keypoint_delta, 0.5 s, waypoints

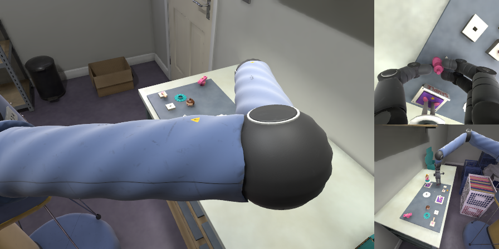R 193 730 586, -1 100 1, -81 -1 58, 19, tips 0 -21 157, 15 20 159, -15 21 160. Camera 764, 1 69 72, 100 -1 0

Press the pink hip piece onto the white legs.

R499501500495499506509500495t500504501i500495501m500495500
